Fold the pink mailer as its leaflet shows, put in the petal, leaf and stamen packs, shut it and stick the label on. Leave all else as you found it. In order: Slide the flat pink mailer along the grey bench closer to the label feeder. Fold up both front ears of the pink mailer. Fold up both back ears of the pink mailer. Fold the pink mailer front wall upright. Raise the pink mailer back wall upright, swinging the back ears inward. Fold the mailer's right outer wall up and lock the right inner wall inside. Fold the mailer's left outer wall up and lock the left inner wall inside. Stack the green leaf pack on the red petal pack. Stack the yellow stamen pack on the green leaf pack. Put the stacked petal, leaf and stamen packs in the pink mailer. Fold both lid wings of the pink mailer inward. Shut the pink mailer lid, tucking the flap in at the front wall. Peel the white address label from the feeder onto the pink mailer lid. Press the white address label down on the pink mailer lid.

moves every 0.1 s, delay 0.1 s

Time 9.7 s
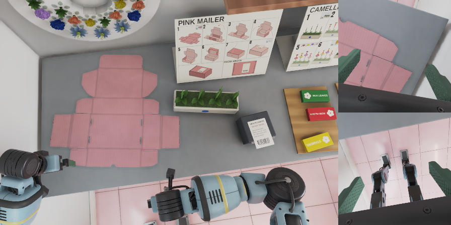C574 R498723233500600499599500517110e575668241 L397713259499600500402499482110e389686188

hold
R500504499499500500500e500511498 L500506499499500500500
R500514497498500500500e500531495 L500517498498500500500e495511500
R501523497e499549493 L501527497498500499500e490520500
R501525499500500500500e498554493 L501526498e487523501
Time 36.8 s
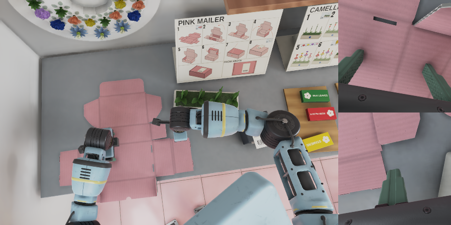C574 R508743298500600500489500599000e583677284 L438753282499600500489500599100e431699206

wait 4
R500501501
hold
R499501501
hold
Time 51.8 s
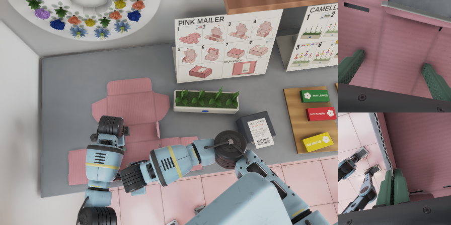C574 R470742251500600500490500599003e544681270 L447753293499600499489501599099e442693217

L480474499
R500509501 L471484497
L466495497
L467501497
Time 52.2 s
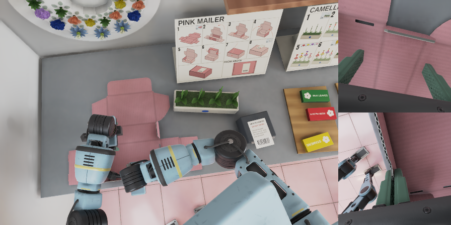C574 R470742251500600500490500599003e544681270 L439744292499600500489500599099e435690215

R499510501 L474501497
L485500493
R500511501 L496499488
L500494486
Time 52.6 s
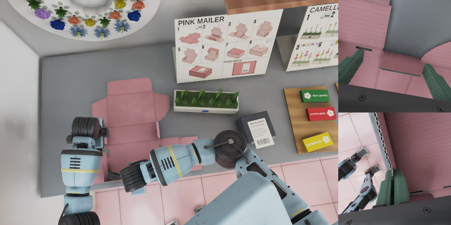C574 R470742251500600500490500599003e544681270 L428743289500600500489500599100e431689213

R500511501 L501490485
L502488483
L502489479
L501491476
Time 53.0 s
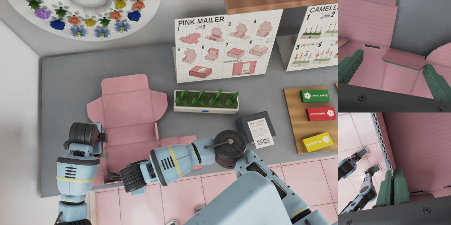C574 R470742251500600499487501599003e544681270 L429738284499600502489498599101e425692207

L502496473
L503501472496500499500
L503505473
L502508480
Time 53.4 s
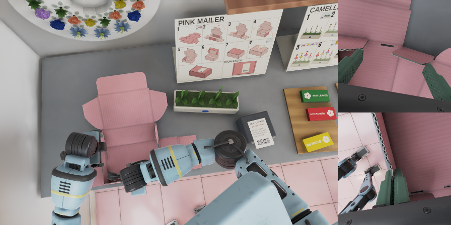C574 R470742251499600499487501599003e544681270 L430732275499600504490496599101e419694199

hold
hold
hold
L500508505495498499500
